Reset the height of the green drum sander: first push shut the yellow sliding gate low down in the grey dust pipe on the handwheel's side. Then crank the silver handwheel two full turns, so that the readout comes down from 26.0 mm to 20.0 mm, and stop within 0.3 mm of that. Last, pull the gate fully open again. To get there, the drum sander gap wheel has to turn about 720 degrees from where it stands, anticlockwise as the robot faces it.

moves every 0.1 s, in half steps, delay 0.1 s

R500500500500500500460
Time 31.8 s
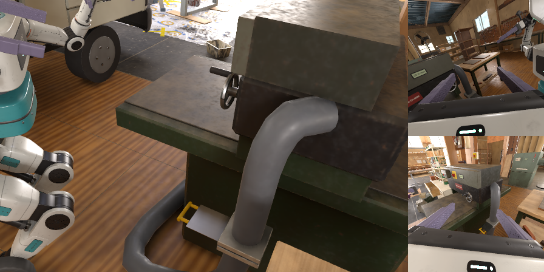C536 R424560417588531535530519407128e368599349 L432570531540507409409515461128e368630599

R518506505501502502460
R545518513500504506460
R568532521499508513460
R581544526500512515460
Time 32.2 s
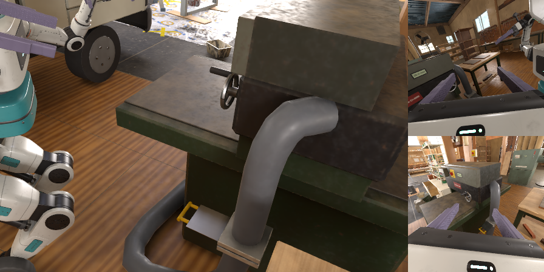C536 R433564420588536532526521406088e371596349 L432570531540507409409515461128e368630599

R584554527500512516460
R582562526500514516460
R577570523500514516460
R572576522501514518460
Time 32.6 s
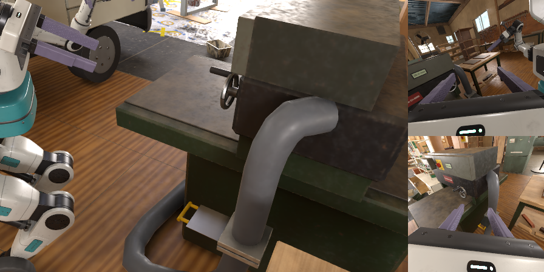C536 R451578426585547524514524404050e385592351 L432570531541507409409515461128e368630599

R565582520501516520460
R563586520501518520460
R557590518499518521460e571524533
R552594515499516521460
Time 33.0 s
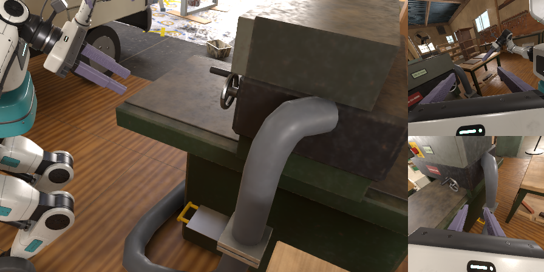C536 R465597430578561514498525403030e403596358 L432570531541507409409515461128e368630599

R547594514499516521470
R545598515499518521500
R541600514499516521500
R537600513501516520500
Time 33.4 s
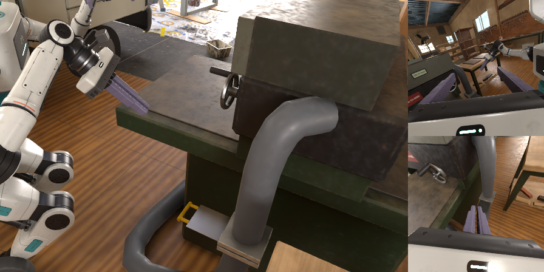C536 R475618434568573505482523404003e413603365 L432570531541507409409515461128e368630599

R532600512501516520500
R530602513499514521500
R528602511501514518500e521530525
R525602510500514516500e516530522
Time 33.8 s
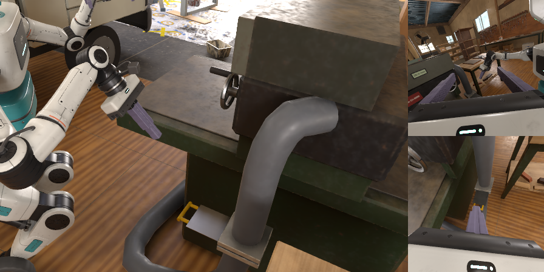C536 R482641436556583498467520408000e420611371 L432570531541507409409515461128e368630599

R523600510500512516500e518532528
R522602511500512516500
R522604511501510510500
R522602511501504504500
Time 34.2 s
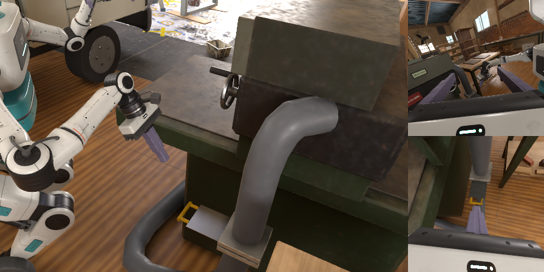C536 R487665439546589493457515411000e423619377 L432570531540507409409515461128e368630599

R519602509501502502500
R519602509
R519602509
R517602510
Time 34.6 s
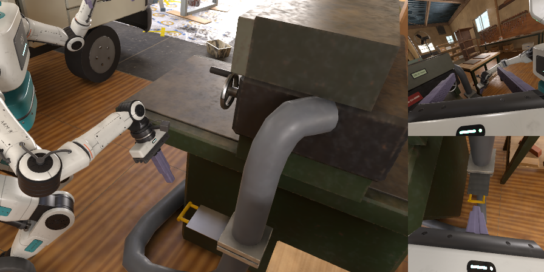C536 R492688441544589493456515412000e422627382 L432570531540507409409515461128e368630599

R517598510
R514594507
R510584506
R508572506
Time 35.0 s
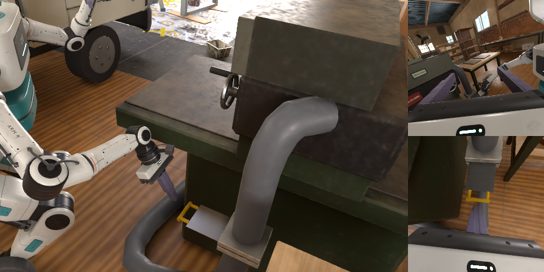C536 R495709442544589493456515412000e422636387 L432570531540507409409515461128e368630599

R508558506e501516518
R507548504
R505530503
hold
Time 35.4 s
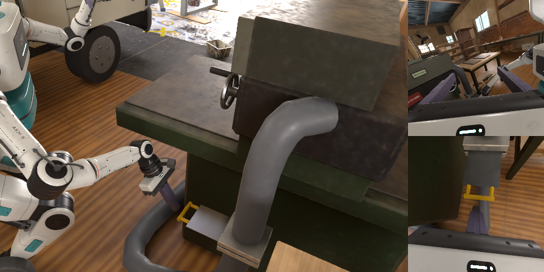C536 R496720443545589493456515411000e422639391 L432570531540507409409515461128e368630599

R500500500
hold
hold
R514502492
R535508482
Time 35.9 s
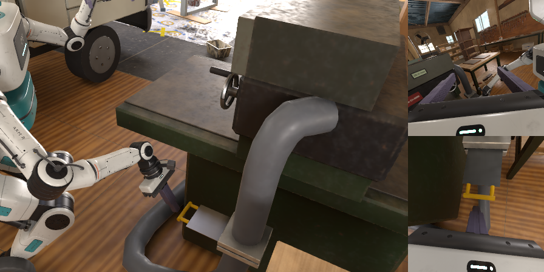C536 R497720443545589493456515411000e422639391 L432570531540507409409515461128e368630599

R551508476
R560504469
R563500466
R569496463
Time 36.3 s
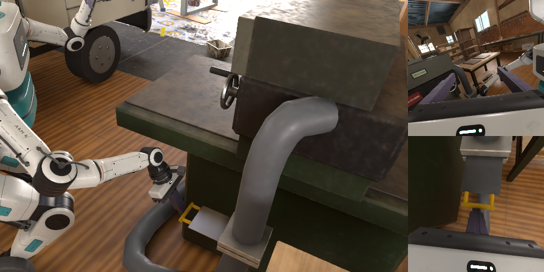C536 R507722438544589493456515411000e425638395 L432570531540507409409515461128e368630599

R567496463
R563494466
R556494470
R547494475
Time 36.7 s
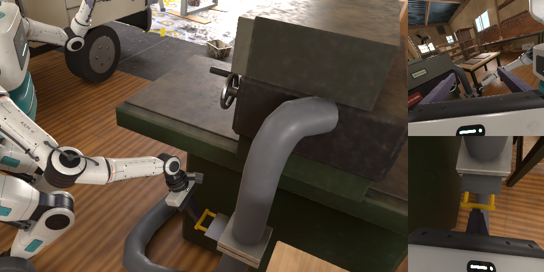C536 R520722431544590494456515411000e429637403 L432570531541507409409515461128e368630599

R538492479
R530492481
R525492485
hold
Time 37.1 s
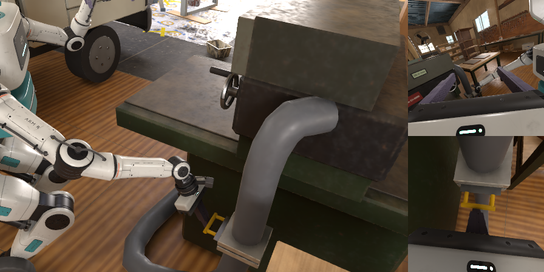C536 R525723429543590494456515411000e431636407 L432570531540507409409515461128e368630599

hold
R499474496
R475454509500502494500
R457426524503502495500
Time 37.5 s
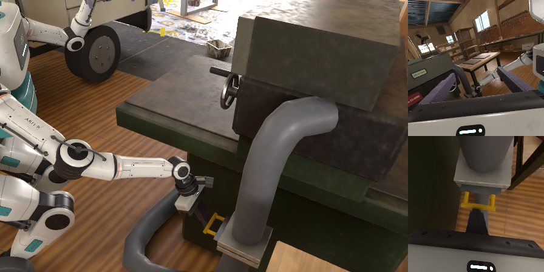C536 R524720429544589493456515411000e429635401 L432570531540507409409514461128e368630599

R451416534505500497540
R454412537506500498540
R459408538508500498540
R463406539507502496540
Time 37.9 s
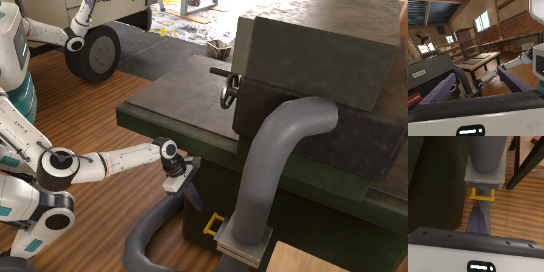C536 R514701437548588497457520412000e426630389 L432570531540507409409515461128e368630599

R465406540507502496540
R469404546509500495537
R471404547509500495500
R475406552509500495500e516474504
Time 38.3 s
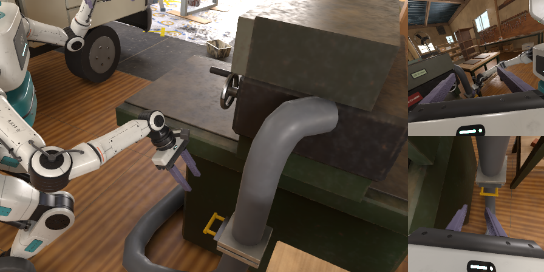C536 R507680446551586502457528414062e426626386 L432570531540507409409515461128e368630599

R479408553509500495500
R484408556507500496500
R487410559509500495500
R492412562509500494500
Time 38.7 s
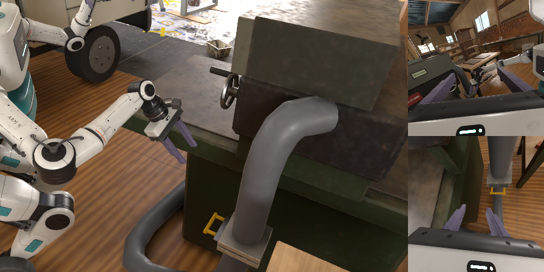C536 R503659459555583507458535416062e431621391 L432570531540507409409515461128e368630599

R495416566507500494500
R500416570507502496500
R505418571509500495500
R512422574507500494500
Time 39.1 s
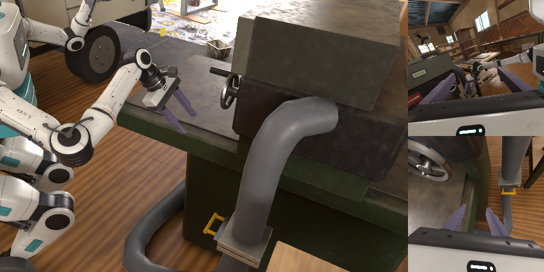C536 R503640473558581512459542419062e438615403 L432570531540507409409515461128e368630599

R515426577507500494500
R516426576505500497500
R519426571503500497500
R535432561
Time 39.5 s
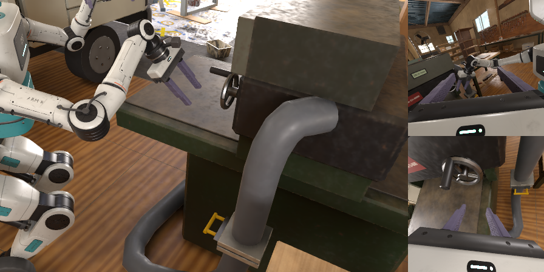C536 R506623490560578515460546421062e444606420 L432570531540507409409515461128e368630599

R553442542
R563464510
R565484487
R560496476
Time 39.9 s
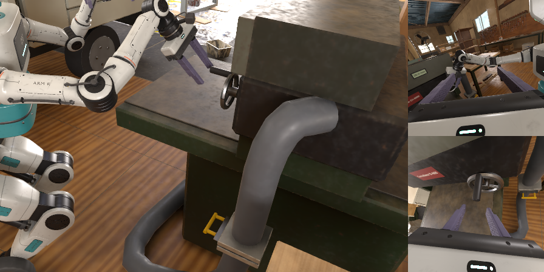C536 R517613497560578515460546421062e444597430 L432570531541507409409515461128e368630599

R548498477501500498488
R532500481
R518502489501500498460
R509500495500500500460
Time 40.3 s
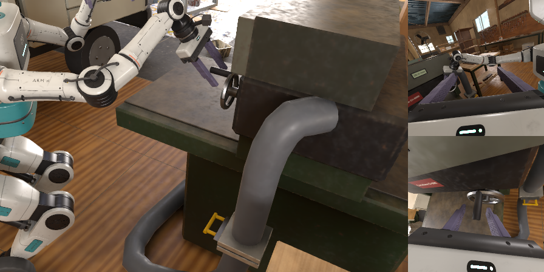C536 R526613492561578516461547421046e444596430 L432570531540507409409515461128e368630599

R504500499500500500465
hold
hold
R510500514
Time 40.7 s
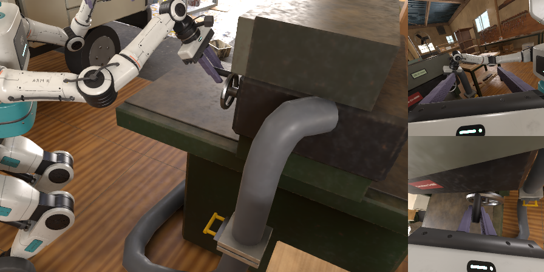C536 R527613492560578516461547421022e444596430 L432570531540507409409515461128e368630599

R519504530
R525516547
R529528552
R525544547
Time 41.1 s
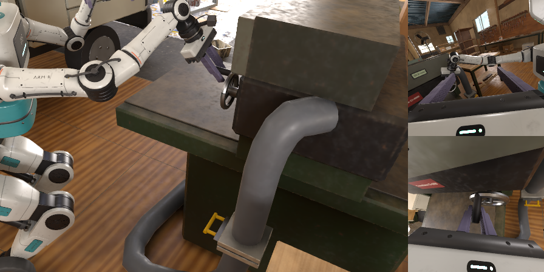C536 R530615498560578515460546420022e443594439 L432570531540507409409515461128e368630599

R521558540
R511572524
R502582506500500500500
R491586482
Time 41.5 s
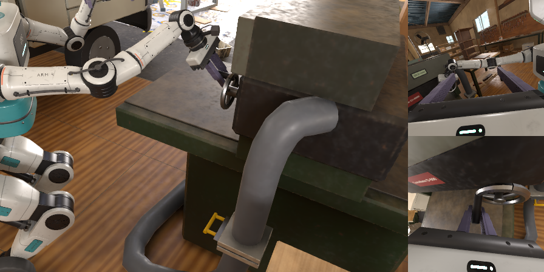C536 R533625505562577516461548421022e443599442 L432570531540507409409515461128e368630599

R478584458
R470564434
R467536424
R467510424
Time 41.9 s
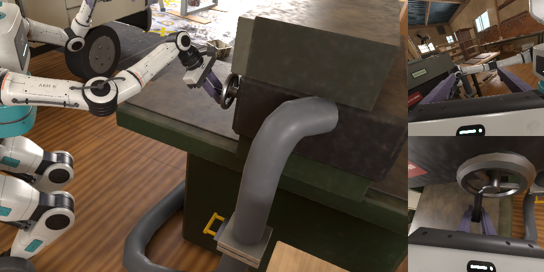C536 R529640498561578516461547421022e443610429 L432570531540507409409515461128e368630599

R468490426
R469474432
R474458441
R481440453
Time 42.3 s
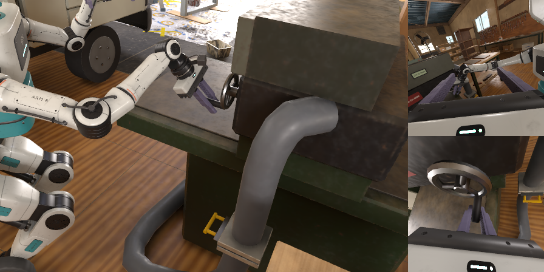C536 R523638485561578516461547421022e442612415 L432570531540507409409515461128e368630599

R487426468
R497416488
R508410508
R521412534
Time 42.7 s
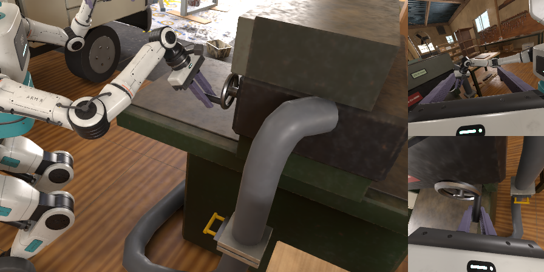C536 R520626479559580514460544420022e443605414 L432570531540507409409515461128e368630599

R532426558
R537454577
R538480579
R535504576
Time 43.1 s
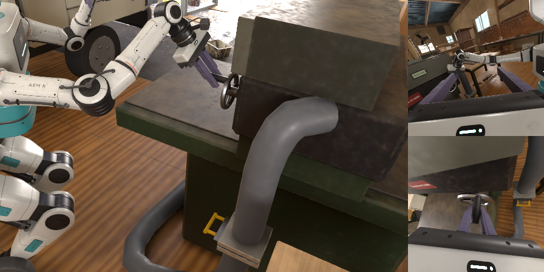C536 R525612488560579515460545420022e444595429 L432570531541507409409515461128e368630599

R533520570
R529538563
R525552553
R517566539
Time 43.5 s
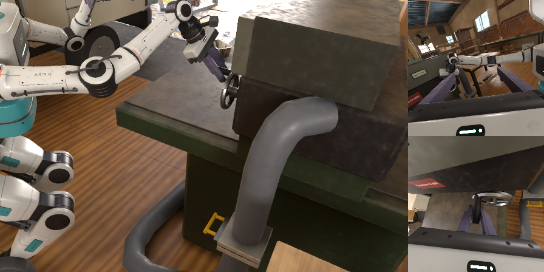C536 R531617500560578515460546421022e443594441 L432570531541507409409515461128e368630599

R508576523
R498584501
R487586481
R475574455
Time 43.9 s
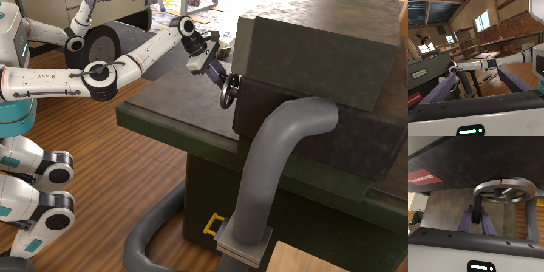C536 R534631505562577516461548421022e443602440 L432570531540507409409515461128e368630599

R469554438
R466530428
R466510426
R469488430
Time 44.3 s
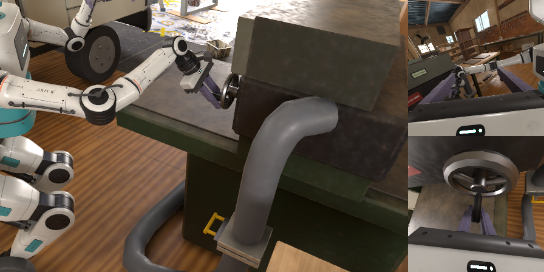C536 R527641494561578516461547421022e443611423 L432570531540507409409515461128e368630599

R470472434
R475456445
R480442456
R489428474
